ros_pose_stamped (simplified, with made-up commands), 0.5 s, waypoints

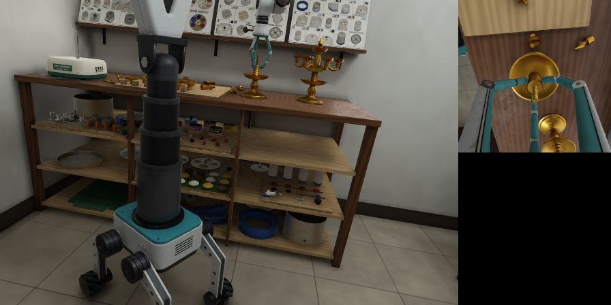R 103 -696 959, 0 0 -100, -7 -100 0, 36, tips 0 -24 199, 21 12 199, -21 12 199. Base. Camera -781 608 1016, 58 -75 -33, -77 -63 10
pose: {position: {x: 0.1031, y: -0.6963, z: 0.9593}, orientation: {x: 0.999, y: -0.035, z: 0.001, w: 0.002}}
gripper: {position: 0.0360}
thumb: {thumb_x: 0.0000, thumb_y: -0.0238, thumb_z: 0.1994}
index: {index_x: 0.0213, index_y: 0.0124, index_z: 0.1993}
middle: {middle_x: -0.0215, middle_y: 0.0122, middle_z: 0.1989}
base: {forward: 0.0000, left: 0.0000, turn_left: 0.000}

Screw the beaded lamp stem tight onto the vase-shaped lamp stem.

pose: {position: {x: 0.1030, y: -0.6963, z: 0.9589}, orientation: {x: 0.868, y: -0.496, z: 0.000, w: 0.001}}
gripper: {position: 0.0270}
thumb: {thumb_x: 0.0000, thumb_y: -0.0208, thumb_z: 0.1997}
index: {index_x: 0.0195, index_y: 0.0108, index_z: 0.1995}
middle: {middle_x: -0.0166, middle_y: 0.0090, middle_z: 0.1999}
base: {forward: 0.0000, left: 0.0001, turn_left: 0.000}
